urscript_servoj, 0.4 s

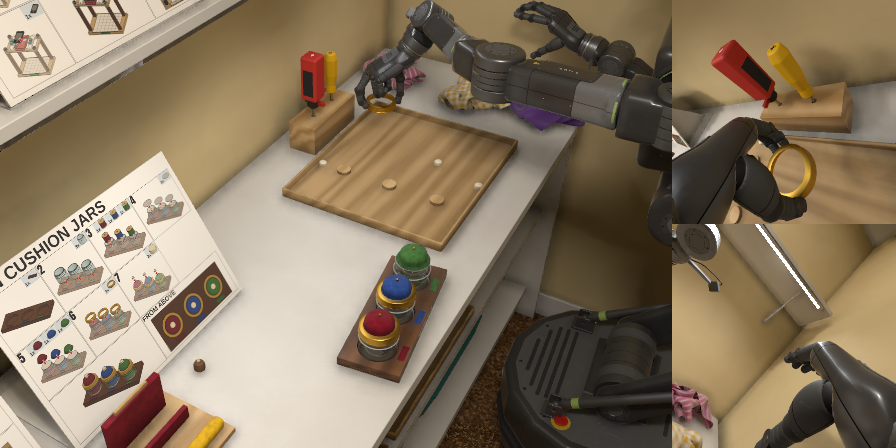R joints -19 10 16 141 3 -18 3, 412 -323 181, 89 -22 -41, 44 9 90, 96, tips 15 -12 123, 21 106 124, 4 106 125, -13 107 122, -28 104 102. L joints 92 -5 -95 45 -126 84 -90, 657 6 106, 0 0 -100, -81 -59 0, 64, tips 15 -7 125, 24 -87 125, 6 -86 125, -10 -42 56, -22 -42 51. Torso joints 263. Base. Camera 43 1491 1025, 34 -70 -63, -90 -44 0
servoj([-0.3403, 0.1707, 0.2825, 2.4649, 0.0468, -0.3128, 0.0459]) # right
rq_move(0) # right
set_thumb([0.015, -0.012, 0.123]) # right
set_index([0.021, 0.106, 0.124]) # right
set_middle([0.004, 0.106, 0.125]) # right
set_ring([-0.013, 0.107, 0.122]) # right
set_little([-0.028, 0.104, 0.102]) # right
servoj([1.5979, -0.0848, -1.6580, 0.7874, -2.1904, 1.4587, -1.5691]) # left
rq_move(85) # left
set_thumb([0.015, -0.007, 0.125]) # left
set_index([0.024, -0.087, 0.125]) # left
set_middle([0.006, -0.086, 0.125]) # left
set_ring([-0.010, -0.042, 0.056]) # left
set_little([-0.022, -0.042, 0.051]) # left
set_torso([0.263])
set_base([0.000, 0.000, 0.0000])

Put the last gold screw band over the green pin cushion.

servoj([-0.3412, 0.1697, 0.2813, 2.4634, 0.0458, -0.3112, 0.0451]) # right
servoj([1.6294, 0.0878, -1.6020, 1.0494, -2.1724, 1.7472, -1.2738]) # left
rq_move(125) # left
set_thumb([0.016, -0.028, 0.123]) # left
set_index([0.023, -0.077, 0.125]) # left
set_middle([0.006, -0.075, 0.123]) # left
set_ring([-0.010, -0.042, 0.057]) # left
set_little([-0.021, -0.041, 0.052]) # left
set_base([0.000, 0.000, -0.0002])
